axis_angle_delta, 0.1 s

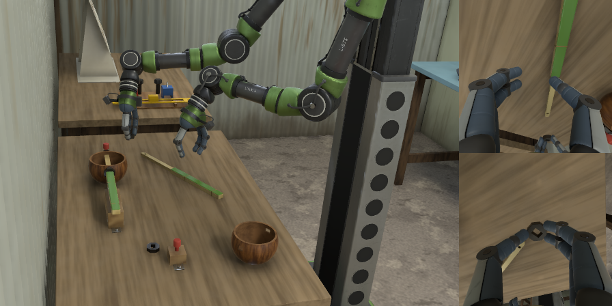R 639 -241 61, -4 1 -100, -34 -94 0, 23, tips 0 -19 144, 12 21 146, -12 21 146. L 468 -56 72, 3 -3 -100, 89 46 2, 44, tips 0 31 145, 12 -30 147, -12 -30 147. Base. Camera 823 1513 798, -27 -87 -41, -96 26 7

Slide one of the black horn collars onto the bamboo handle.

right position: -0.1 0.0 2.3; rotation: -0.17 -0.89 -0.43 1.8; gripper: 0.8; thumb: 0.0 1.7 -0.7; index: 0.0 -1.7 -0.6; middle: 0.0 -1.7 -0.6
left position: 2.5 3.3 0.0; rotation: 0.58 0.63 0.51 2.8; gripper: 4.4; thumb: 0.0 0.0 0.0; index: 0.0 0.0 0.0; middle: 0.0 0.0 0.0
base: 0.0 0.0 0.0
